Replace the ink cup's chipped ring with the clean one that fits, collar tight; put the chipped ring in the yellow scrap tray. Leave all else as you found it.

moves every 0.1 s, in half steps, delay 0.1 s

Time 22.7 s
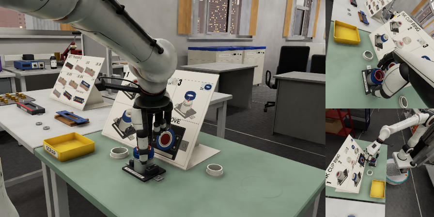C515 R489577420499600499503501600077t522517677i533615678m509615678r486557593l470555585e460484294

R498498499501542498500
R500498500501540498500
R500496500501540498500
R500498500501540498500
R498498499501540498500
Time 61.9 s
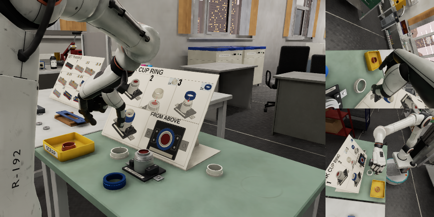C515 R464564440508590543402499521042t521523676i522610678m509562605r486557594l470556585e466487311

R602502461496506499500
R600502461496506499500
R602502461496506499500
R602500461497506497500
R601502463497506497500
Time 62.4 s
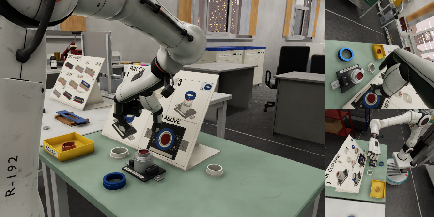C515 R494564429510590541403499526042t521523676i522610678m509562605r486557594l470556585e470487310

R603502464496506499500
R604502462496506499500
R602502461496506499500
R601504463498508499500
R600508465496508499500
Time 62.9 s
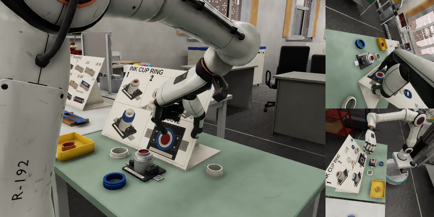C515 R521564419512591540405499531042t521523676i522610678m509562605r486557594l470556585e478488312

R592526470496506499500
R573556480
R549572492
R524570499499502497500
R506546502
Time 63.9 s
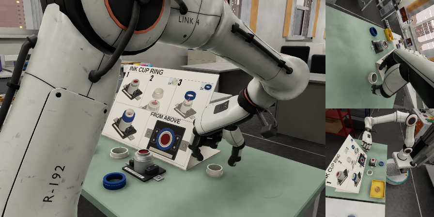C515 R538581415514591538406500534042t521523676i522610678m509562605r486557594l470556585e488492318

hold
R498500499
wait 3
R500516506
R500532511
R501536513
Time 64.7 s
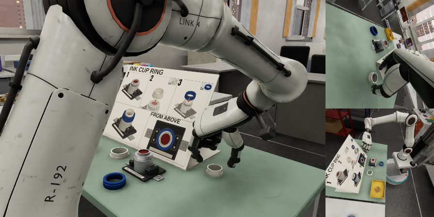C515 R538585416514592538406500534042t521523676i522610678m509562605r486557594l470556585e489493319

R502528512
R502516505
hold
hold
Rt500504500i500497500
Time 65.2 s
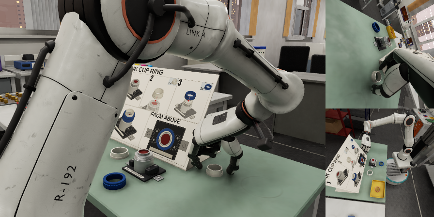C515 R539589418514591538406500534042t521523676i522610678m509562605r486557594l470556585e490494321

Rt500510500i500491500
Rt500513500i500488500
Rt500512500i500488500
Rt500505500i500493500
Rt500502499i500495499m500500499r500500499l500500499
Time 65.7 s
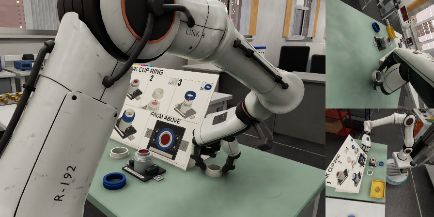C515 R539589418514591538406500534022t521536677i522597679m509562605r486557594l470556585e490494321

Rt501506499i501492498m500500496r500500496l500500496
Rt501511498i501488497m500500495l501500496
Rm500500495r500500496l501501496
Ri501490498m500500496r500500496l501501496
Rt500506499i500494499m500500496r500500496
Rt500505499i500495499m500500496r500501496l500501497
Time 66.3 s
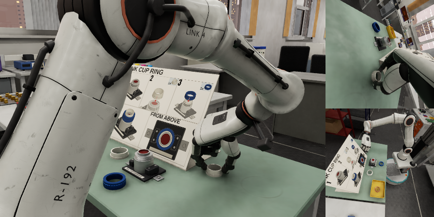C515 R539589418514591538406500534021t521537676i522596678m509562597r486557587l470557578e490494321

Rm500500496r500501496l500501497
R498494499m500501496r500501497
R498474499r500502498
R499450497
R494424498t500506499i501494499
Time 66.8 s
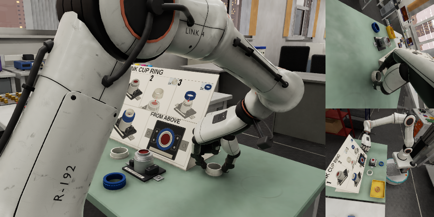C515 R539585418514591538406500534022t521537676i521596678m509563592r486559583l469558575e489494320

R486412498r499501499
R459420501500504500500
R432442503500510500500t500507498i501493498m500500499r500501498l500501499
R412466505500512500500t501509498i501491498m500500498r500501498l500501498
R403486504502512501500t501510498i501490498r500501498
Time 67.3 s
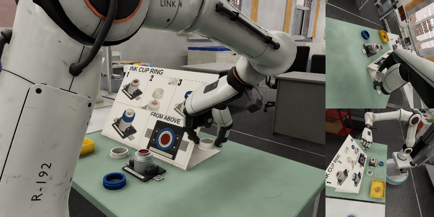C515 R528567419516591537408501539021t521537676i522596678m509563591r486560581l469559574e478488312

R400496503501512503500t500511498i501489498
R399498500501512503500t501512497i502488497m500501499l500500499
R400498503502512501500r500501499
R402498503502510501500
R413504502502510501500
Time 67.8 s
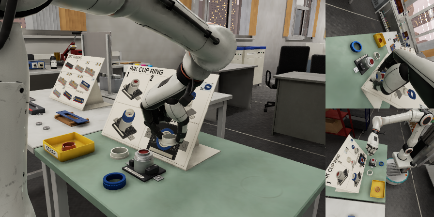C515 R501566420521591535413501550021t521537676i522595678m509564589r486561580l468559572e463485299

R431512500501508503500
R455522499501504503500
R478530500
R494520500
Rt501510498i501490498
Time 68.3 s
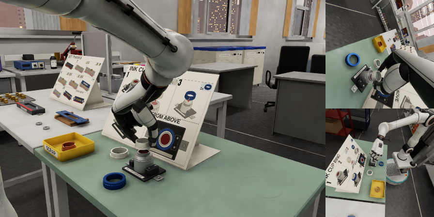C515 R488572421522591534416500554021t521537676i522595678m509564589r486561580l468559572e461485295

R501498498t501511498i501489498
Rt500507499i500493499m500500499
Rt500504500i500495499m500499500
Rm500499502r500499501l501500501
R503500499t500505499r500499502l501499502
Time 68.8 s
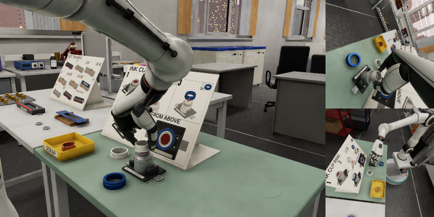C515 R488572421522591534416500554022t521537677i521596678m509564589r486561580l468559572e461484295

Rm500500502
hold
hold
R501506496
R501512496
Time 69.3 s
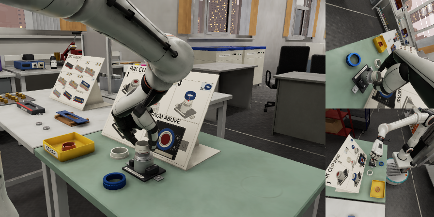C515 R488573420522591534416500554022t521537676i521596678m509563591r486560582l469558574e461484295

R501514498
R501510498
R501506498
hold
hold
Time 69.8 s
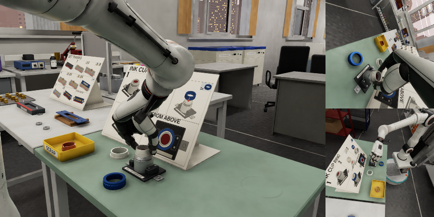C515 R488575420522591534416500554023t521536676i521597678m509563591r486560582l469558574e461485296

Rt500504499i501496499m500500501
Rt500501500i500499500
Rt500499500i500501500m500500499
Rt500499500i500501500m500500499
Rt500498500i500502500
Rt500497500i500502500
Rt500495500i500505500m500500502r500499502l500499502
Rm500499508r500500504
Rm500498510r500500505l501497504
Rm500500508r500500505l502497505
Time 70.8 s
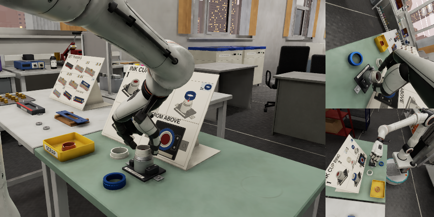C515 R488575420522591534416500554031t521530676i521603678m509562599r486560586l469556577e461485296

R500494500t501498500i500502500m500499505r499500504
R501474498t501494500i500506500m500500503r499500503
R499452497t500494500m500500503r500500503l500500502
R497450497492494503500l500500502
R494462493482488508500r500499502
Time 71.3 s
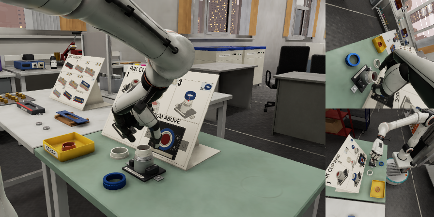C515 R487567420519593532414500551040t521524676i521609678m509562605r486559591l470554583e461484295

R496480494477484510500l500501502
R496490494474482511500r500499501
R495496496477484510500r500499501
R497500497482488508500r500499501
R497500497490494504500r500499501
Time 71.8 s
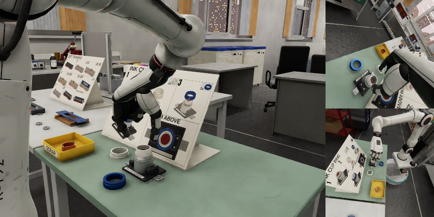C515 R486565418509598516408502539040t521524676i521609678m509562605r486558593l469555584e467486307

R499500497
hold
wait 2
Rt500496501i501506501m499500506
Rt500484502i504519502m498502529
Rt500471501i506526501m498531559
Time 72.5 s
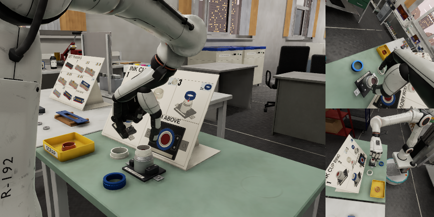C515 R486565418508599515408502539050t521518678i523618680m508561617r486557594l469555584e468486308

Rt501472499i508530497m500577561
Rt500478497i505516498m501572537
Ri506511498m502551509
Rm501521500
hold
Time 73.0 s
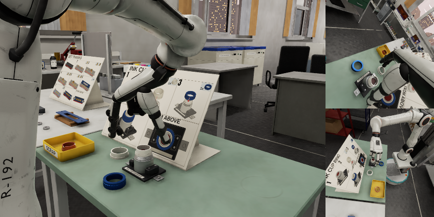C515 R486565418508599515408502539136t521485675i533647678m509646678r486557594l469555584e468486308

Rt500499500
hold
hold
R487500484497496503500t500510502i500495501m500494500
R473502472491494505500t500514502i500489501m500489500
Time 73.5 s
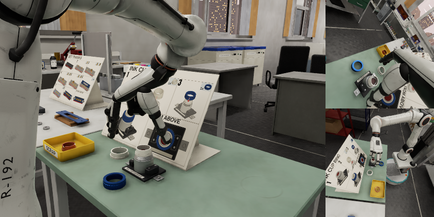C515 R484565417507599514407501538136t521486676i534644678m509648678r486557594l469555584e467486308

R465504464490492504500t500514501i500491500m500488500
R464506462487490506500m500488500
R464510462484488507500i500494499m500488500
R469518466484488507500i500491499m500488500
R473532472489492506500t500501498i500490499m500488500
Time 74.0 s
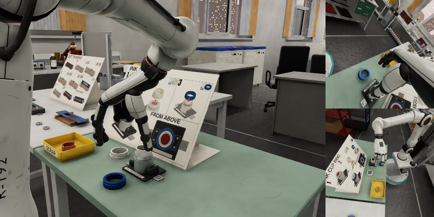C515 R475567407502600504404501530107t521502678i533631678m509629678r486557594l469555584e466486307

R479544477t500508500i500490500m500489500
R487548484497500501500t500511500i500494500m500495500
R495540491t500511500i500494500m500496500
R497524497t500509500i500495500
Rt500501500i500497500m500497500
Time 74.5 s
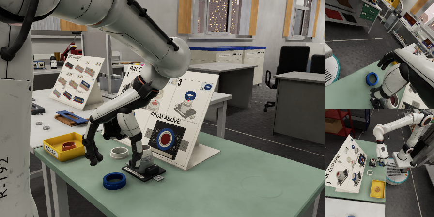C515 R471579403500600500404500527081t521514677i533617678m509616678r486557594l469555584e466486307

R501498498t500500499i500498500m501500500
Rm501500500
R501502498t500507500i500496500m500497499r500500499l501501499
R501514498t500503501i500499500m500499500r500500501l501500500
R501528498i500501500m500501500
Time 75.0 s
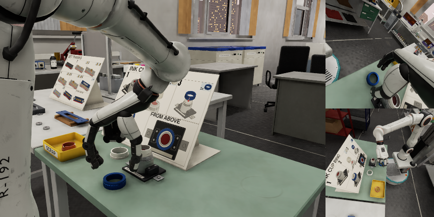C515 R471580403500600500404500527073t521518677i533613678m509613678r486557593l470555584e466486308

R501534498t500499500r500500501l500500501
R501532498
R501528498
R501524498
R501514498
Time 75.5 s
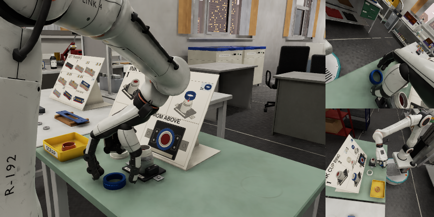C515 R471588403500600500404500527076t521518677i533615678m509615678r486557594l470555585e467486310

hold
hold
Rt500503500i500497500m500497500
Rt500509500i500492500m500492500
Rt500512500i500488500m500488500
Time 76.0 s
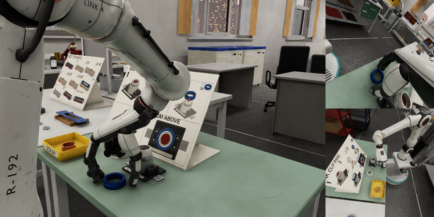C515 R471589403500600500404500528070t521521677i533612678m509612678r486557594l470555585e467486310

Rt500511500i500488500m500488500
Rt500510500i500495500m500495500
Rt500498500i501500500
Rt501513497i499494499m499494498r500500498l501500498
Rt502528493i498486497m499486495r500500496l501500496
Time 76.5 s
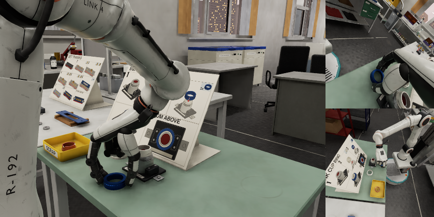C515 R471589403500600500404500528051t522530676i534603678m509602678r486557593l470555584e467486310

Rt503540488i498480495m499481493r500500496
Rt503537489i498480495r500500496l501501496
Rt503538489i498478495m500479494r500500496l501501496
Rr500500496
Rr500501496l500501497
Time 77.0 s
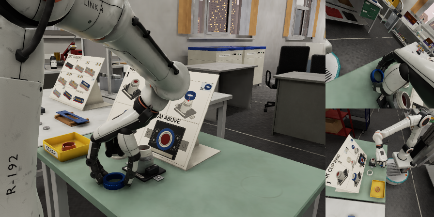C515 R471589403500600500404500528049t521531676i534601678m509601678r486557586l470556577e467486310

R500494500t503537489i497480495m499481493r500501496l500501497
R500474500t503534491i497482496m499482494r500501496l500501497
R501446498t502532492i498483497m500484495r499501496l500501497
R504418501t502531492
R509406506t502530492i498484496m500485495r499502498l500501498
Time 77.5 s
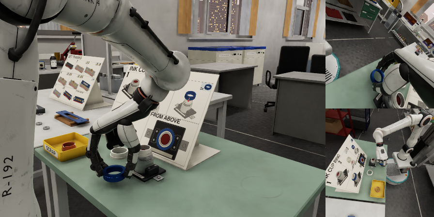C515 R471579403500600501404500528049t521530676i534601678m509601678r486558581l469558573e466486307

R517418516500490500500t502528493i498485496m499486495l500501499
R528444526498480499500t502526494i498486497m499487496r500502499
R535468536497472501500t502527494m500486496r500502499
R538484539497468501500t502529493i498485497
R543494543498464499500m500485495
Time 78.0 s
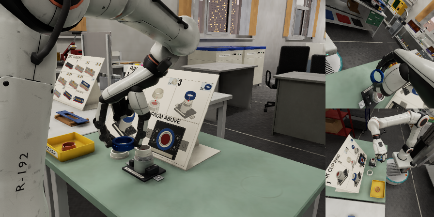C515 R479565411500600501400500508050t521530676i534601678m509601678r486561580l469559572e471489318

R545498544498464499500
R538504539498468499500
R529510529498472499500
R520522519498484499500
R514530512
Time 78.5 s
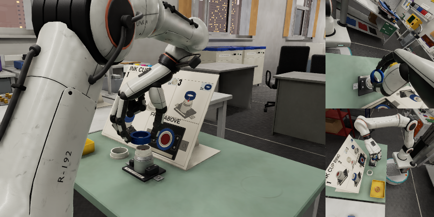C515 R488566420499600500402499482050t521530676i534601678m509601678r486561579l469559572e479498336

R509522506
R502508501501500498500
hold
hold
hold
